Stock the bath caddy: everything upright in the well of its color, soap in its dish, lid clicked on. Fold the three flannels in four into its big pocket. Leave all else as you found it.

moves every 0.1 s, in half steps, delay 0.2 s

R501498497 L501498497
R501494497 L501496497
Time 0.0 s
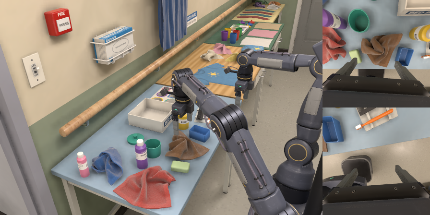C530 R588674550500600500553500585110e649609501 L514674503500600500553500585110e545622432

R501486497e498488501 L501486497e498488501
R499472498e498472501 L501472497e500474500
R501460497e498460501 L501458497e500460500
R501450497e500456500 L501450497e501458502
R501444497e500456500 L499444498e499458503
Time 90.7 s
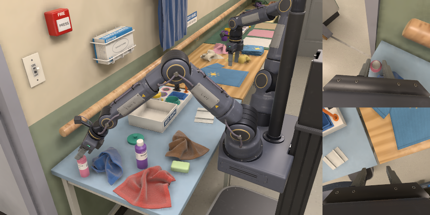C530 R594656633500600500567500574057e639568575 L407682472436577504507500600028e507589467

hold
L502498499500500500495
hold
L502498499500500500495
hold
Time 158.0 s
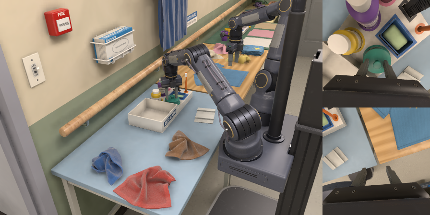C530 R594656633500600500567500574057e639568575 L504692603500600500597500523041e532606534

L501496497
L500488496
L500472496
L501458493
L502446488500498500500
L502442480500496500497
L504444462500488500500
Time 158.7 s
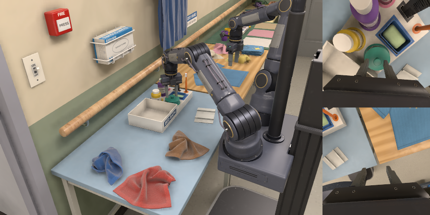C530 R594656633500600500567500574057e639568575 L504686602500600500597500523042e532602532

L506450446500482500500
L506454426500476500496
L506458415500472500493
L508464413500470500500e522440437
L508470423500472500500
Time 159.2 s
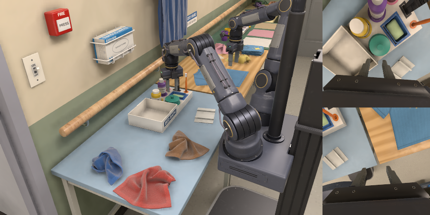C530 R594656633500600500567500574057e639568575 L505673589500600500593500537032e535587519

L506476441499480498500
L505482459499486498500
L502492478
L500496489
hold
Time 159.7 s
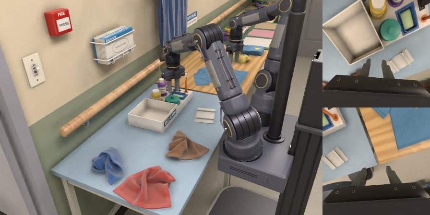C530 R594656633500600500567500574057e639568575 L507667574500600500584500554032e539578508

hold
hold
B498504500
B492514500
B484529500
B477540501
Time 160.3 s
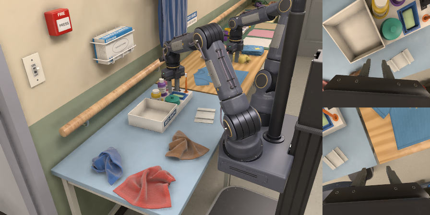C530 R594656633500600500567500574057e639568573 L507667573500600500584500554032e538578506

B476543501
B478539501
B485527500
B493512500
hold
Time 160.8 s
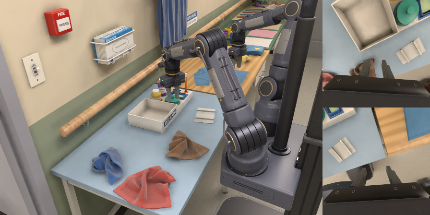C530 R593655609500600500567500575057e637568551 L505666549500600500584499554032e537578484

hold
hold
hold
hold
hold
